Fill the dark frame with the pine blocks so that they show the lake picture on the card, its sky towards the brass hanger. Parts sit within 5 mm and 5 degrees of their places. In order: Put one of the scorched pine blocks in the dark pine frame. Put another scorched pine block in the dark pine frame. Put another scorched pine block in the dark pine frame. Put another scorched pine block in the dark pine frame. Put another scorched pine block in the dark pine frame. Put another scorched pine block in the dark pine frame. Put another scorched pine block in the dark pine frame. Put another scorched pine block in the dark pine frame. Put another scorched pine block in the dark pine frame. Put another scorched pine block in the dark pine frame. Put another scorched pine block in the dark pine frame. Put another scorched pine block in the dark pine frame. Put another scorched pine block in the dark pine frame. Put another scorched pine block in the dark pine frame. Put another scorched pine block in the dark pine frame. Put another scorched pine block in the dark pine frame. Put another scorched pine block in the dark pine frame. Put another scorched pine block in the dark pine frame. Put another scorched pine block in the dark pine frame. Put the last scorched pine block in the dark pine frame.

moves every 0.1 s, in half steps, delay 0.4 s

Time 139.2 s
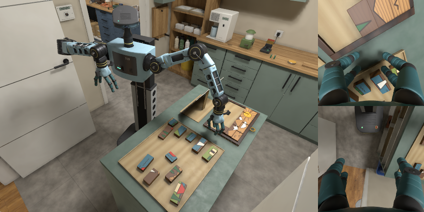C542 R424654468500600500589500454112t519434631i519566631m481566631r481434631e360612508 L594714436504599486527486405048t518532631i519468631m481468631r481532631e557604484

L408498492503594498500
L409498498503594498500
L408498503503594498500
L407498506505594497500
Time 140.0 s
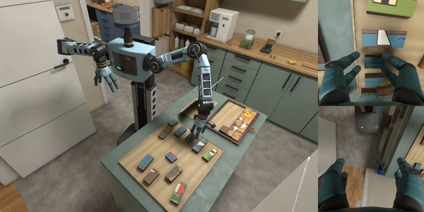C542 R424654468500600500589500454112t519434631i519566631m481566631r481434631e360612508 L565714429495600493431492428048t518532631i519468631m481468631r481532631e556602484

L398498527500594496500
L396498531500594496500
L389498535500594496500
L384498539500592496500
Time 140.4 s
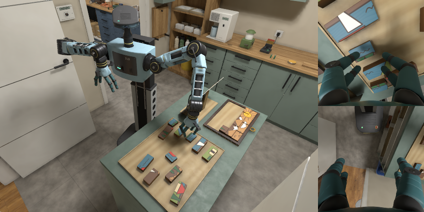C542 R424654468500600500589500454112t519434631i519566631m481566631r481434631e360612508 L551714430495600498404495471048t518532631i519468631m481468631r481532631e555601483

L392498540498580497500
L408498536497564499500e485498477
L438498525498540501500
hold
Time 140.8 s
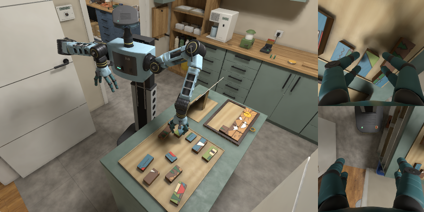C542 R424654468500600500589500454112t519434631i519566631m481566631r481434631e360612508 L535713434498600500403498522048t518532631i519468631m481468631r481532631e553600481

hold
hold
hold
hold
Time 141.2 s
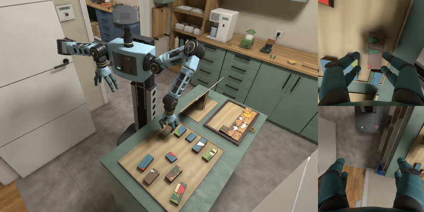C542 R424654468500600500589500454112t519434631i519566631m481566631r481434631e360612508 L519713439501600500418501557048t518532631i519468631m481468631r481532631e551599477

L493532499t500503500i500498500m500498500r500502500
L487560498
L489568497
L493552499
L498528501
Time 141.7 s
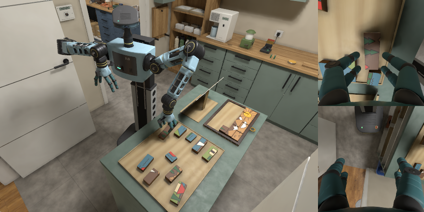C542 R424654468500600500589500454112t519434631i519566631m481566631r481434631e360612508 L518713440500600500420500560048t518532631i519468631m481468631r481532631e550599477

hold
hold
hold
hold
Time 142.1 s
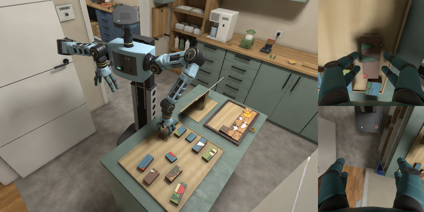C542 R424654468500600500589500454112t519434631i519566631m481566631r481434631e360612508 L517722439500600500420500560052t518535631i519466631m481466631r481534631e552607471

hold
hold
L499500503t500495500i500505500m500505500r500495500
hold
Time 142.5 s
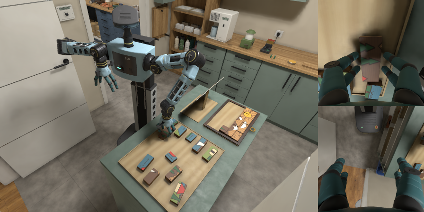C542 R424654469500600500589500454112t519434631i519566631m481566631r481434631e360612508 L517724439500600500420500560052t518535631i519466631m481466631r481534631e552608470

Lt500495500i500505500m500505500
L499496503t500496500i500505500m500505500r500496500
L499492503t500496500i500505500m500505500r500496500
L499484503t500499500i500501500m500501500r500499500
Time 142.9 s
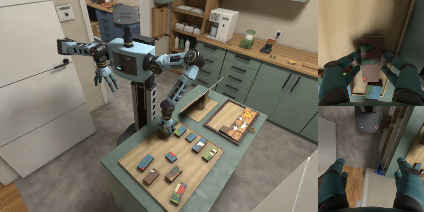C542 R424654468500600500589500454112t519434631i519566631m481566631r481434631e360612508 L517724439500600500420500560051t518534631i519467631m481467631r481533631e552608470

L501464502t500496500i500507499m500507499r500493499
L509444500500496500500t500492498i500513497m500513497r500487497
L545434486500480500500t500490498i500516496m500516496r500485497
L588436474500458500500
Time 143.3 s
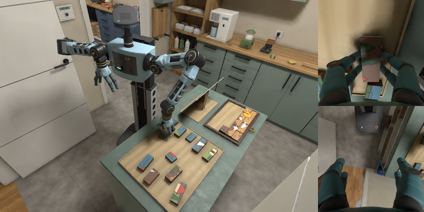C542 R424654468500600500589500454112t519434631i519566631m481566631r481434631e360612508 L517724439500600500420500560042t518529631i519471631m481471631r481529631e552608470

L623454461500436500500
L640474456500420500500
L640488456502412499500r500486496
L637494458501408497500
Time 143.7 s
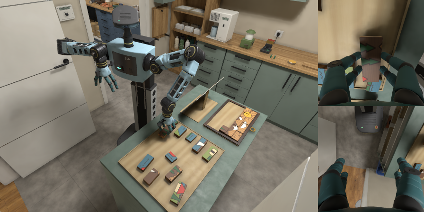C542 R424654468500600500589500454112t519434631i519566631m481566631r481434631e360612508 L518717439500600500419500558039t518528631i519472631m481472631r481528631e551602474

L630496462501406497500
L625498469499406498500
L623498477499406498500
L619498484499406498500
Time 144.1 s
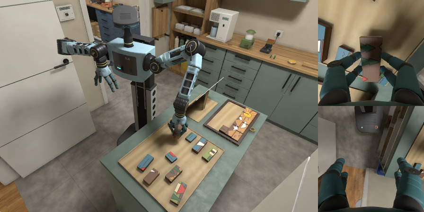C542 R424654469500600500589500454112t519434631i519566631m481566631r481434631e360612508 L538712432499600500403499524039t518528631i519472631m481472631r481528631e553600481

L618498494499406498500
L617498504501406497500
L614498516500406496500
L611498527500406496500
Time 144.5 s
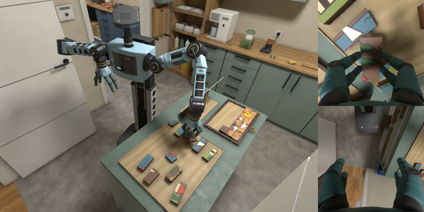C542 R424654468500600500589500454112t519434631i519566631m481566631r481434631e359612509 L558711426499600500404499474039t518528631i519472631m481472631r481528631e556603481

L607498541498406497500
L603498553499406498500
L596498565499406498500
L591498577501406497500
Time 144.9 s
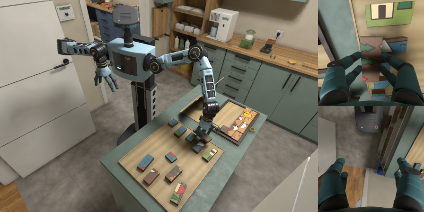C542 R424654468500600500589500454112t519434631i519566631m481566631r481434631e359612509 L577711426499600500429500430039t518528631i519472631m481472631r481528631e557606481

L587498586501406497500
L587498594501406497500
L588500600500408500500
L591502605500408500500
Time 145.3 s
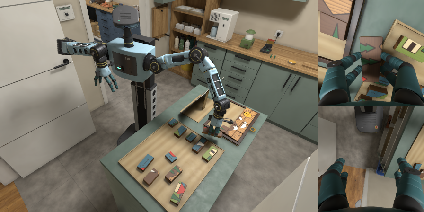C542 R424654468500600500589500454112t519434631i519566631m481566631r481434631e359612509 L593712432499600500472499404039t518528631i519472631m481472631r481528631e559608482

L596506611500410500500
L597508613502414499500
L586510601501428497500
L568508581501446497500
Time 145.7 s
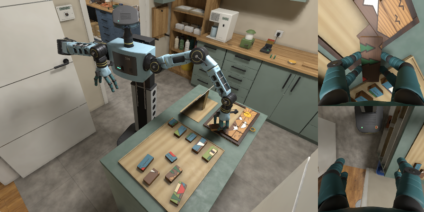C542 R424654468500600500589500454112t519434631i519566631m481566631r481434631e359612509 L607712446500600500523500403039t518528631i519472631m481472631r481528631e560609484

L543506552501468497500
hold
hold
hold
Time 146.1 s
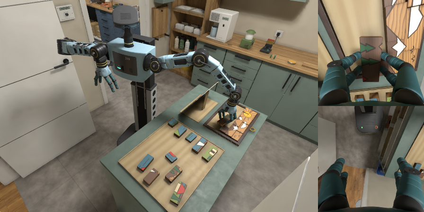C542 R424654469500600500589500454112t519434631i519566631m481566631r481434631e359612509 L622713463499600500565500424039t518528631i519472631m481472631r481528631e563614487

hold
hold
L497522504
L498544505
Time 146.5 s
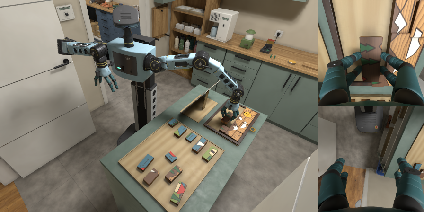C542 R424654468500600500589500454112t519434631i519566631m481566631r481434631e359612509 L627714469500600500575500434039t518528631i519472631m481472631r481528631e565618488

L497554504
L498548501
L496530497
L494518497
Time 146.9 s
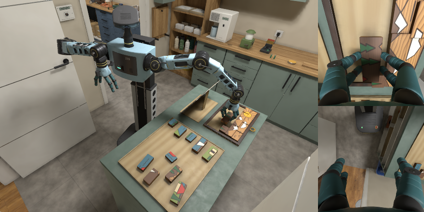C542 R424654469500600500589500454112t519434631i519566631m481566631r481434631e359612509 L627715469500600500575500434039t518528631i519472631m481472631r481528631e565618487

L492508498
hold
hold
hold
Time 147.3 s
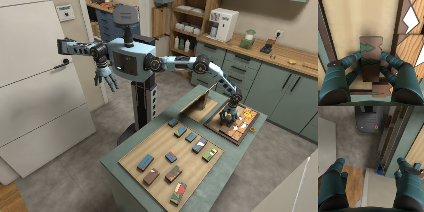C542 R424654468500600500589500454112t519434631i519566631m481566631r481434631e359612509 L627723469500600500575500434039t518528631i519472631m481472631r481528631e566624486

L497496504491500489500t500494499i500511498m500511498r500489498
L496492505481500478500t500498499i500504499m500504499r500496499
L496490505474500469500t500501500i500499500m500499500r500501500
L497488502469500465500t500503500i500497500m500497500r500503500
L500488500470500466500t500503500i500497500m500497500r500503500
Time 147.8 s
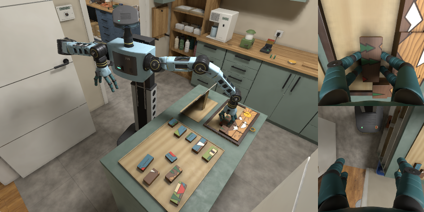C542 R424654469500600500589500454112t519434631i519566631m481566631r481434631e359612509 L626724468501600500575500434039t518528631i519472631m481472631r481528631e566624486

L505488497475500471500
L513492490482500480500i500498500m500498500
L519494485t500501500
L522496481
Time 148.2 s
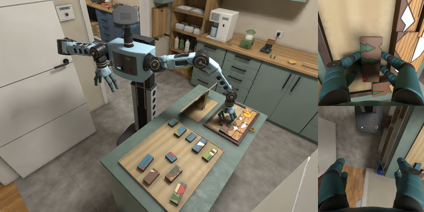C542 R424654468500600500589500454112t519434631i519566631m481566631r481434631e359612509 L626723468514598489573482434043t518530631i519470631m481470631r481530631e565616491

L520498482
L514498488
L508498493
L503494501
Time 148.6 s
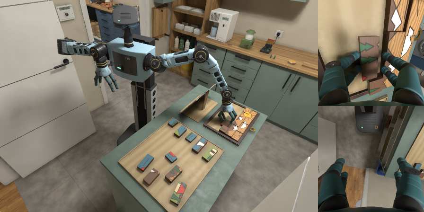C542 R424654469500600500589500454112t519434631i519566631m481566631r481434631e359612508 L628721467526594478570466437048t518532631i519468631m481468631r481531631e565613497

L497490506
L493478508
L488466507r500501500
L475458491501500502500
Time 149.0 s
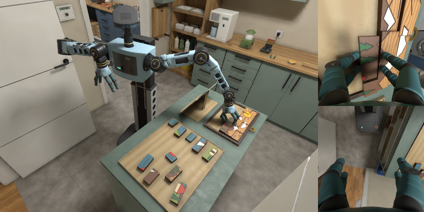C542 R424654468500600500589500454112t519434631i519566631m481566631r481434631e359612509 L631721464527594477570465438048t518532631i519468631m481468631r481531631e566615496

L454458471502500503500
L422468438504500507500
L391480412509498511500
L366492396513498516500
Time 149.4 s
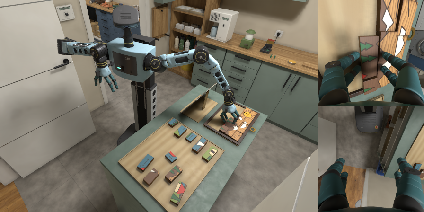C542 R424654468500600500589500454112t519434631i519566631m481566631r481434631e359612509 L631719465527594477570465438048t518532631i519468631m481468631r481532631e565613497

L349500394515498519500
L338502403516498521500
L329502412517498523500
L325500424517498523500
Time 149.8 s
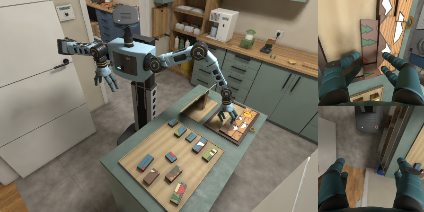C542 R424654469500600500589500454112t519434631i519566631m481566631r481434631e359612508 L621713457525595479571468437048t518532631i519468631m481468631r481532631e560605491

L321500433517498523500
L321500442515498523500
L326500451513498520500
L351500462511500516500
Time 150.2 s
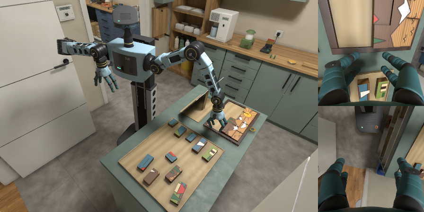C542 R424654468500600500589500454112t519434631i519566631m481566631r481434631e360612508 L597713441516598488574480436049t518532631i519468631m481468631r481532631e549599475

L382500474507500512500
L425498485505500509500
hold
hold
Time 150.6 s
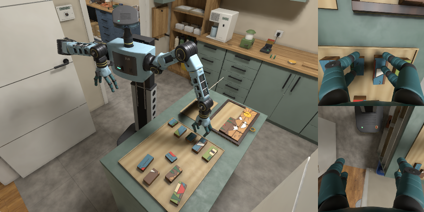C542 R424654468500600500589500454112t519434631i519566631m481566631r481434631e360612508 L570713431506600497576493436049t518532631i519468631m481468631r481532631e536595465

hold
hold
hold
hold
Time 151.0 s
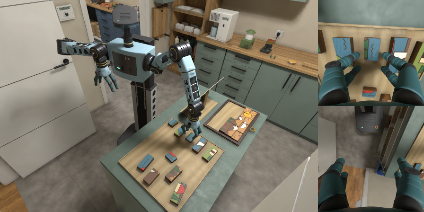C542 R424654468500600500589500454112t519434631i519566631m481566631r481434631e360612508 L555713427501600500577500436049t518532631i519468631m481468631r481532631e530594461

hold
B504499500
B511497500
B520495500
B529493500
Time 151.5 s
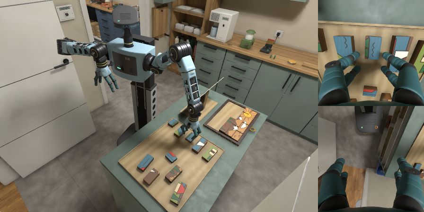C542 R424654468500600500589500454112t519434631i519566631m481566631r481434631e360612508 L554713427500600501577500436049t518532631i519468631m481468631r481532631e530594461

B537490501
B543488501
B548487501
B553487500
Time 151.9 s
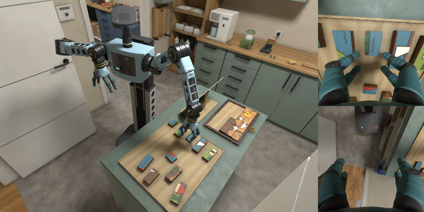C542 R421654465500600500589500454112t519434631i519566631m481566631r481434631e357612505 L551713424500600500577500436049t518532631i519468631m481468631r481532631e527594458

B557485501
B560484501
B561484501
B560485500
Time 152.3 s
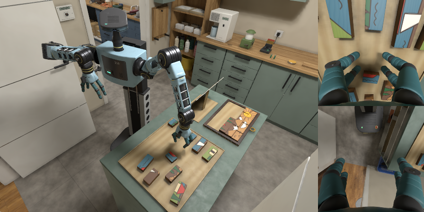C542 R407654450500600500589500454112t519434631i519566631m481566631r481434631e345612492 L538713409500600500577500436049t518532631i519468631m481468631r481532631e515594445

B559485500
B556485501
B552486501
B547488501
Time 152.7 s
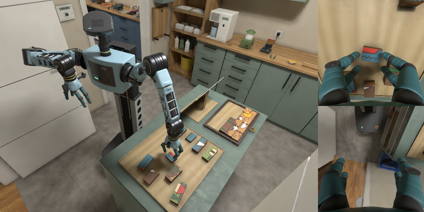C542 R391654431500600500589500454112t519434631i519566631m481566631r481434631e329612474 L522713391500600501577500436049t518532631i519468631m481468631r481532631e499594427

B542489500
B535491500
B526493500
B518495500
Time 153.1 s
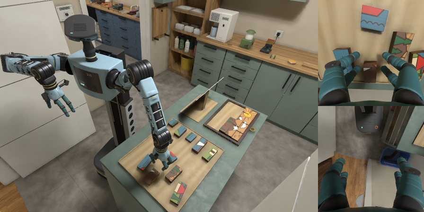C542 R376654414500600500589500455112t519434631i519566631m481566631r481434631e313612456 L507713373500600501577500436049t518532631i519468631m481468631r481532631e484594410

B509497500
L501498506
hold
hold
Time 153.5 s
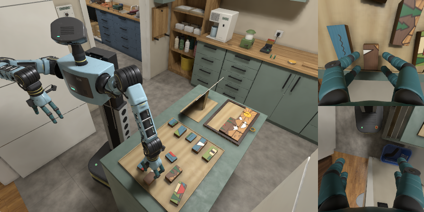C542 R366654403500600500589500455112t519434631i519566631m481566631r481434631e303612444 L498713363500600501577500436049t518532631i519468631m481468631r481532631e474594398

hold
hold
hold
hold
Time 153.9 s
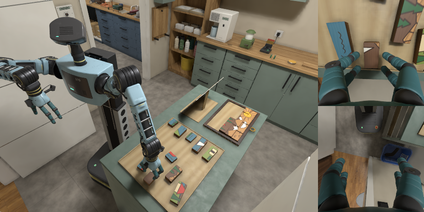C542 R366654403500600500589500455112t519434631i519566631m481566631r481434631e302612443 L497713363500600500577500436049t518532631i519468631m481468631r481532631e472594397

hold
L499528503t500502500i500498500m500498500r500502500
L499556498498502501500
L499564498
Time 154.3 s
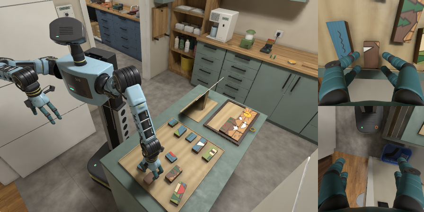C542 R366654403500600500589500455112t519434631i519566631m481566631r481434631e301612443 L497714362500600501577500436049t518532631i519468631m481468631r481532631e472594396

L500550500
L499526503
hold
hold
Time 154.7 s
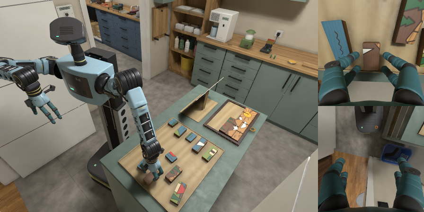C542 R366654403500600500589500455112t519434631i519566631m481566631r481434631e301612443 L497718362500600500577501436051t518534631i519466631m481466631r481533631e473596395

hold
hold
hold
L499500503t500495500i500505500m500505500r500495500
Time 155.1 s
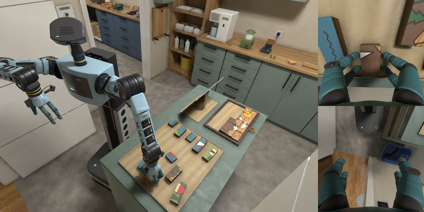C542 R366654403500600500589500455112t519434631i519566631m481566631r481434631e301612443 L497723362500600500577500436052t518534631i519466631m481466631r481534631e476601393

L499500503
Lt500495500i500505500m500505500
L499496503t500496500i500505500m500505500r500496500
L499492503t500496500i500505500m500505500r500495500
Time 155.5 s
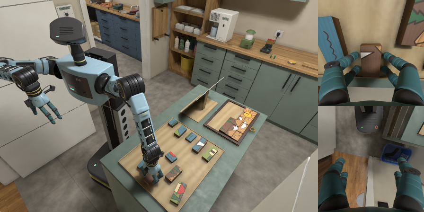C542 R366654403500600500589500455112t519434631i519566631m481566631r481434631e301612443 L497723362500600500577500436052t518534631i519466631m481466631r481534631e476601393

L499484503t500499500i500502500m500502500r500499500
L499464503t500496499i500507498m500507498r500494499
L507444501t500492498i500513496m500513496r500488497
L543432492499502498500t500490498i500516496m500516496r500485496
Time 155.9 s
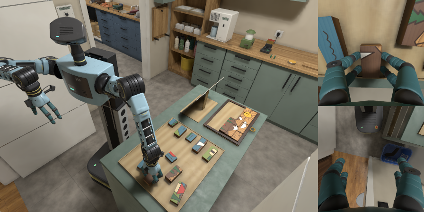C542 R366654403500600500589500455112t519434631i519566631m481566631r481434631e301612443 L497723362500600500577500436042t518529631i519471631m481471631r481529631e476601393

L584434483m500514497
L622454473500504500500i500514497
L639474470500504500500
L630490474500504500500
